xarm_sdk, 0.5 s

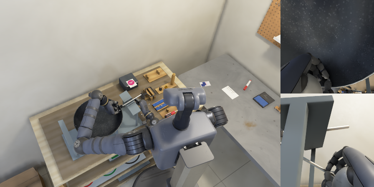R 536 89 110, 72 62 -30, 54 -24 81, 0, tips 18 40 105, 19 55 107, 7 45 63, -11 43 56, -22 42 51. L 482 204 179, 27 -83 -49, 57 -27 77, 0, tips 17 -34 106, 19 -54 108, 6 -43 74, -10 -40 66, -21 -39 60. Base. Camera -417 386 1478, 58 -22 -78, -33 -94 2
right.set_servo_cartesian([536.4, 89.4, 109.8, 110.2, -30.7, 120.1])
right.set_gripper_position(0)
right.move_thumb(17.8, 40.2, 105.3)
right.move_index(19.0, 54.9, 107.3)
right.move_middle(6.9, 44.9, 62.9)
right.move_ring(-10.5, 43.1, 56.3)
right.move_little(-22.1, 42.0, 51.2)
left.set_servo_cartesian([482.4, 203.5, 178.8, 122.5, 23.8, 32.2])
left.set_gripper_position(0)
left.move_thumb(17.5, -33.8, 106.1)
left.move_index(19.1, -53.7, 107.8)
left.move_middle(6.1, -43.4, 73.6)
left.move_ring(-10.0, -39.9, 65.9)
left.move_little(-21.2, -38.9, 59.6)
base.move(0.0, 0.0, 0.0)

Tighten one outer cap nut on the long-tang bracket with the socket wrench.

right.set_servo_cartesian([536.5, 89.2, 109.8, 110.2, -30.7, 120.1])
right.move_thumb(21.8, 64.9, 87.5)
right.move_index(27.0, 24.9, 75.3)
right.move_ring(-9.9, 42.5, 55.8)
right.move_little(-21.7, 42.1, 51.2)
left.set_servo_cartesian([482.8, 202.6, 178.6, 122.4, 23.8, 32.2])
left.move_thumb(18.5, -40.5, 103.2)
left.move_index(20.2, -49.2, 104.8)
left.move_middle(6.1, -43.5, 70.6)
left.move_ring(-10.0, -40.3, 61.9)
left.move_little(-20.2, -38.9, 56.2)
